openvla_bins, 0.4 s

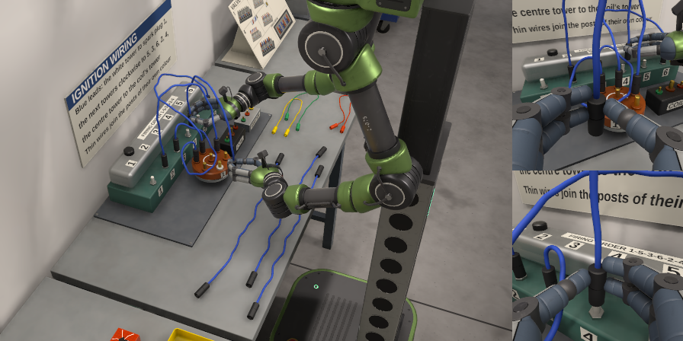R -201 -176 2049, -98 19 5, -12 -75 65, 10, tips 0 -14 144, 12 13 145, -12 12 146. L -59 -20 1858, -75 -31 59, 66 -40 63, 10, tips 0 13 144, 12 -14 146, -12 -14 146. Base. Camera 1420, 0 -73 -68

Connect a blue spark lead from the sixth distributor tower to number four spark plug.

122 132 130 128 128 128 0 128 121 133 128 133 131 128 133 131 128 128 128 128 128 128 0 128 128 128 128 128 128 128 128 128 128 128 128
